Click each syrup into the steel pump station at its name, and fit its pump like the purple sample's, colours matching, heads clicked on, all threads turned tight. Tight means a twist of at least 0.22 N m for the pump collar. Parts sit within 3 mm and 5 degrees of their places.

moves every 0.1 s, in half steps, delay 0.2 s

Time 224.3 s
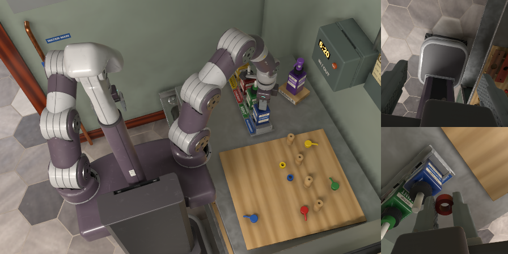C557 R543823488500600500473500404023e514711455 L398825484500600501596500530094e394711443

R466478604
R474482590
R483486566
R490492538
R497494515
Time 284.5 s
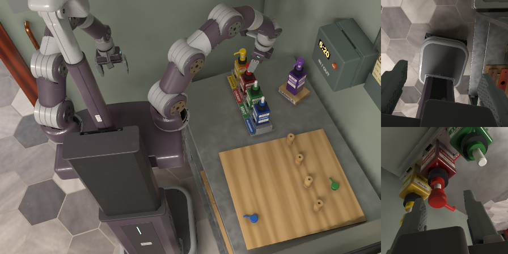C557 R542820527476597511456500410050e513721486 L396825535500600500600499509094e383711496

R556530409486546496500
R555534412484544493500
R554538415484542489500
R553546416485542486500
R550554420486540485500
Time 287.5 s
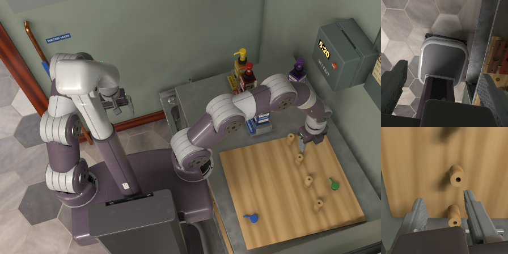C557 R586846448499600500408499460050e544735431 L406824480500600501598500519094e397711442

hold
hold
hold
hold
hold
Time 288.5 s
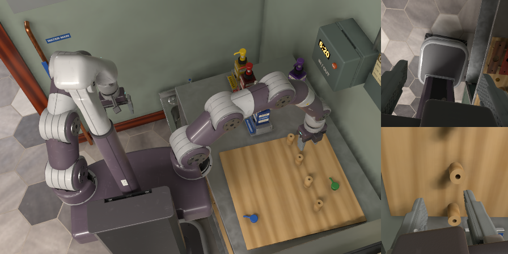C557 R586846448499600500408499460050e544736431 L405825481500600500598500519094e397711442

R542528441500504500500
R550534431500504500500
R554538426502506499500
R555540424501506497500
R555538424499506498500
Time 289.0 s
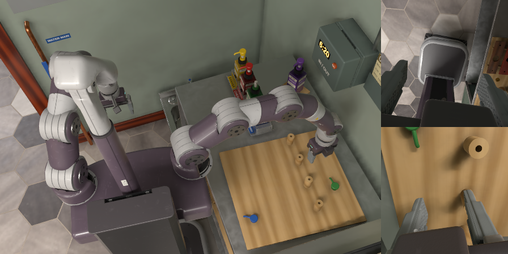C557 R597854434499600500407499463050e551746422 L405825481500600500598499519094e397711442

R552536427499504498500
R546532436499504498500
R534522452
R519512470501502497500
R508504486
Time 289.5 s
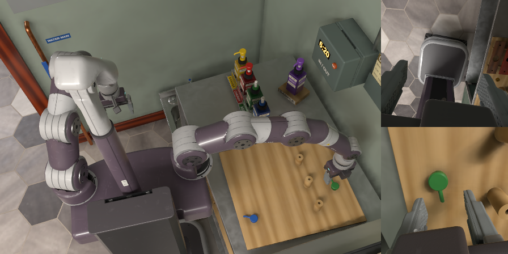C557 R610863418499600500406499467050e557762412 L405825481500600501598500519094e397711442

hold
hold
hold
hold
R499512498
R497526499
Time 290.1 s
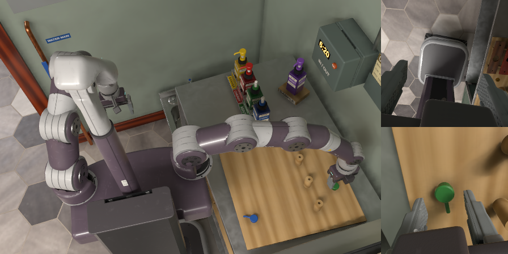C557 R611864416500600501406500467050e557763411 L405825481500600501598500519094e397711442

R497536499
R498536501500500500500
R499530498
R497520499
R497510499
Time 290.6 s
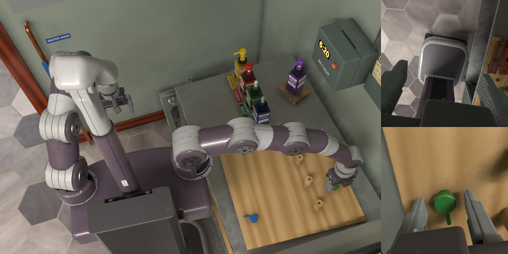C557 R611872416499600500406499467050e557772411 L405825481500600501598500519094e397711442

R497502499
hold
hold
R499498498500500500468
hold
hold
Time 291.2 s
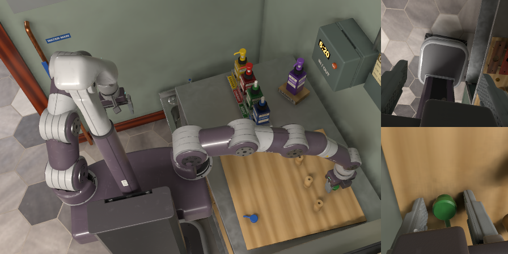C557 R611874416499600500406499467041e557774411 L405825481500600501598500519094e397711442

R497496499
R496490500
R495478503
R488462514500494500500
R474446534500484500500
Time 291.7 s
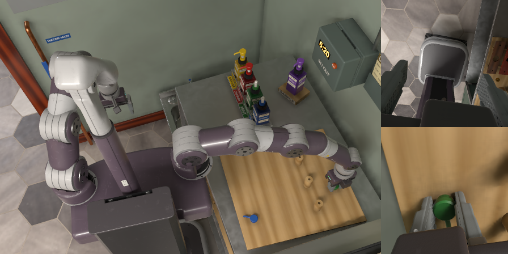C557 R611872416499600500406500467028e557771411 L405825481500600501598500519094e397711442

R459440557500474500500
R446442574501468502500
R438444585501464502500
R437448586499462503500
R438448585499462503500
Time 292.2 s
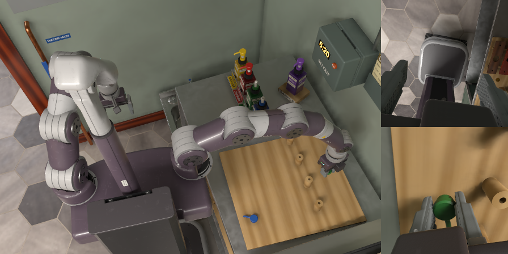C557 R601859431500600500415500447028e553751420 L405825481500600500598500519094e397711442

R438448588501462502500
R437448586501462502500
R437448586501462502500
R437448586501462502500
R438448588501462502500
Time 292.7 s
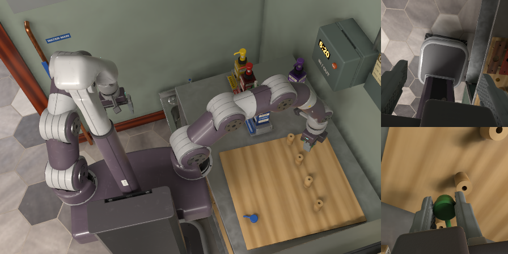C557 R585846453500600500437500422028e543736433 L405825481500600500598500519094e397711442

R439446587501462502500
R438446585501462502500
R437446586501462502500
R437448586501462502500
R438450588501460502500
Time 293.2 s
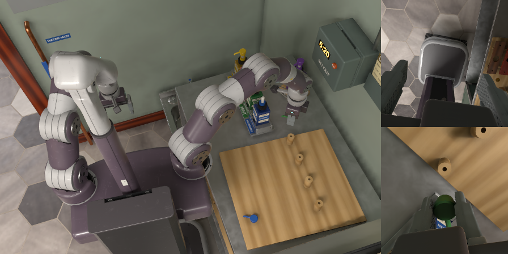C557 R569833475500600500466500406028e531726444 L405825481500600500598500519094e397711442

R438454588501460502500
R436460589501462502500
R433468591500460500500
R434474590500460500500
R438476588501462502500
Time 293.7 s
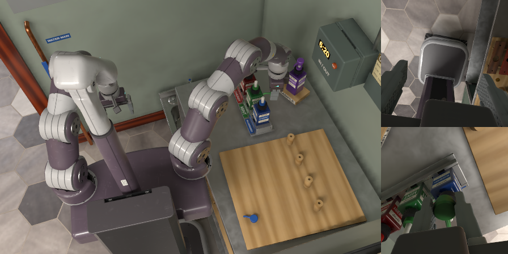C557 R553823498500600499501499400028e519722455 L405825481500600500598500519094e397711442

R449480572501468502500
R464486549501478502500
R478492527503486501500
hold
hold
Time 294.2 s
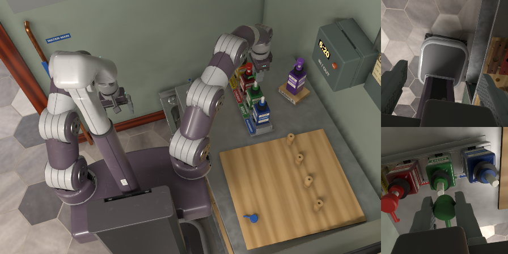C557 R542819514499600499525500403028e513725462 L405825481500600500598500519094e397710441

hold
R497498499
R497504499
R499512498
R501522497
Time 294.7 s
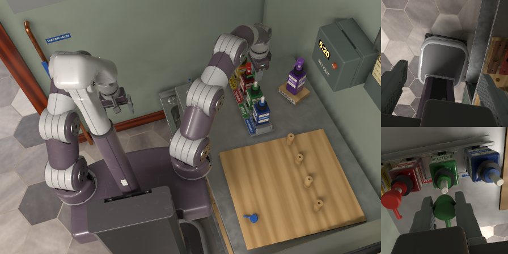C557 R541819514499600500526500403028e513725462 L405825481500600500598500519094e397710441

R499528498
R499530498
R499524498
R499516498
R496514498
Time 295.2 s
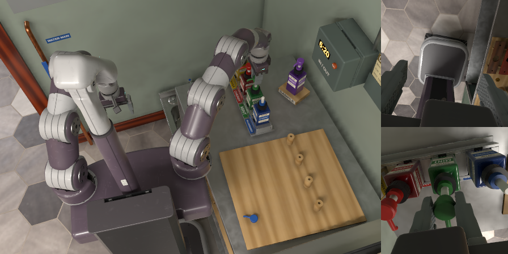C557 R542826514499600500526500403028e514729464 L405825481500600500598500519094e397710441

R496516498
R496520498
R496524498
R496528498
R496530498
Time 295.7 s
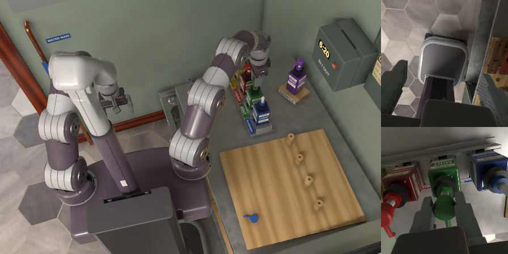C557 R542828514500600501526501403028e514731465 L405825481501600501598499519094e397711442

hold
R496518498
R496510498
R496502498
R496496498
R496492498
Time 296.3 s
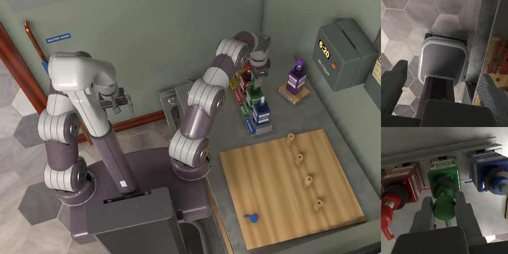C557 R542829514499600500526500403028e514731465 L405825481500600501598499519094e397711442

hold
hold
R498496497
hold
hold
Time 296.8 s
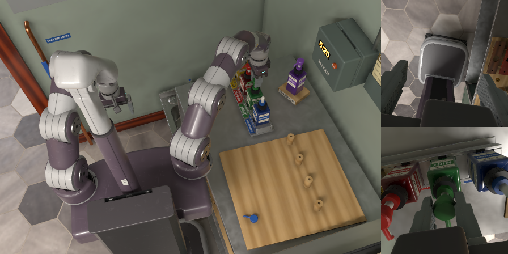C557 R542829514499600500526500403028e514731465 L405825481500600500598500519094e397710441

hold
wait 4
R498498497500500500522
hold
hold
hold
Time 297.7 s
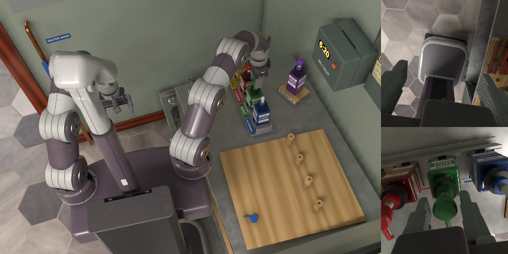C557 R542829514499600500526500403050e514731465 L405825481500600500598500519094e397710441

R499494498
R499478498
R496464493500502500500
R495456475500504500500
R493460453500506500500
R492476423500508500500
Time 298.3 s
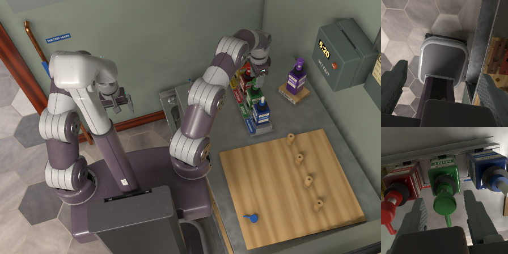C557 R542825513499600500525500403050e513726463 L405825481500600500598500519094e397710441

R490498399498512501500
R488512389498514501500
R487518387500514500500
R487526387499512498500
R488534389497512499500
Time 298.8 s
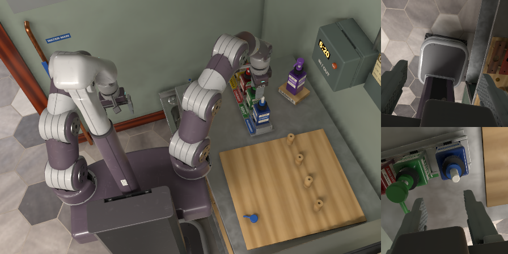C557 R540823492499600500516501401050e512714450 L405825481500600500598500519094e397711442

R486538390498512501500
R487540391498514501500
R487540391500514500500
R487542391500512500500
R487542391497512499500
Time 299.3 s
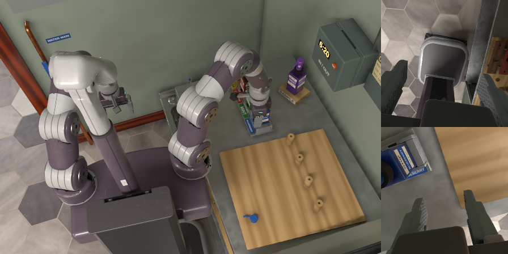C557 R537832464499600500504500400050e515713439 L405825481500600500598500519094e397711442

R488540393497512499500
R488540393499512498500
R487542391500514500500
R488542389498514501500
R489542390499512498500e554534434 Le499500498
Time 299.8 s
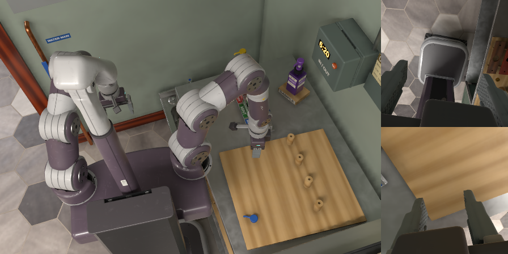C557 R535843437499600500493500400050e524718427 L405825481500600500598499519094e397711442

R488544389499512498500
R487544391500512500500
R488542393499514498500
R488540393499514498500
R488538396497512499500
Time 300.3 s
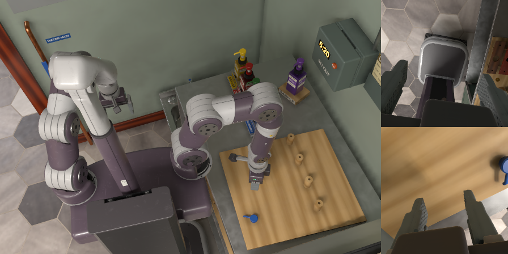C557 R533854409499600501482501402050e535728405 L405825481500600500598500519094e397711441

R490536404497510499500
R492528431497508499500
R495518456497506499500
R497508479
hold
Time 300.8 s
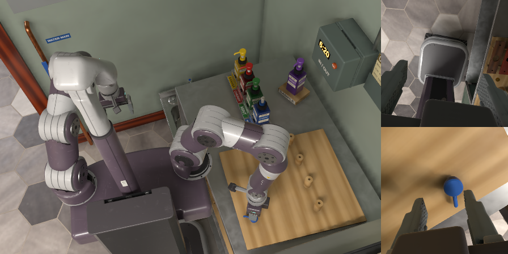C557 R531863387499600501472501404050e535736384 L405825481500600501598499519094e397711441

hold
hold
hold
R500500500
R500512500
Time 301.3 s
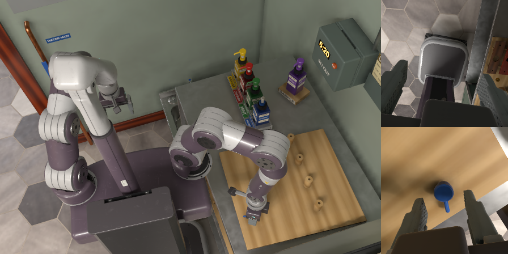C557 R531864386500600500472500404050e535736383 L405825481500600501598500519094e397711441

R500526500
R499534498
R499536498
R497530499
R497520499
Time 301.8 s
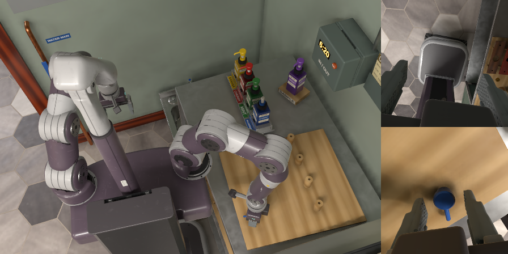C557 R531870385499600500472500404050e537743382 L405825481500600501598500519094e397711441

hold
hold
R498498501
hold
R500500500500500500468
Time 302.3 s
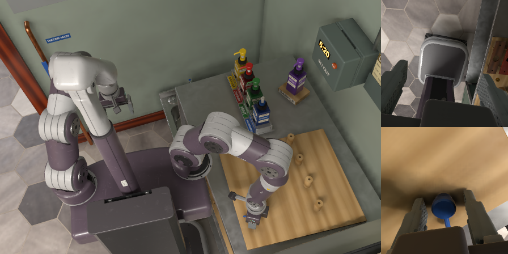C557 R531873386499600500472500404050e538746382 L405825481500600501598500519094e397711441

R499498498
hold
R497498499
R498496501
R499486503
R501472509500498500500
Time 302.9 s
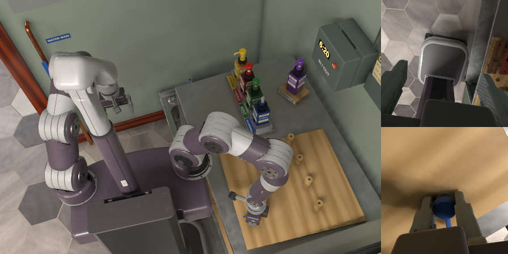C557 R531873385499600500472500404028e538746382 L405825481500600501598500519094e397711441

R502456531500496500500
R507444556500492500500
R513444581500488500500
R514448599503486501500
R516452606503486501500
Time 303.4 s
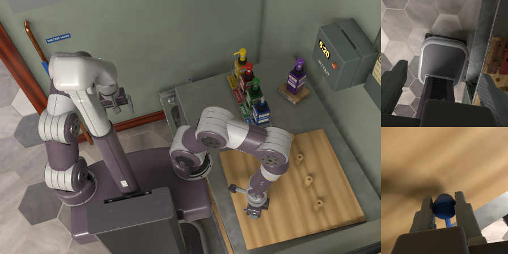C557 R532863393500600499476499403028e537735395 L405825481500600501598500519094e397711441

R516452606503486501500
R515450605503484501500
R514450603503484501500e483454589 Le499500498
R516452602502484499500e485456581 Le498500497
R516454602502486499500e469462569
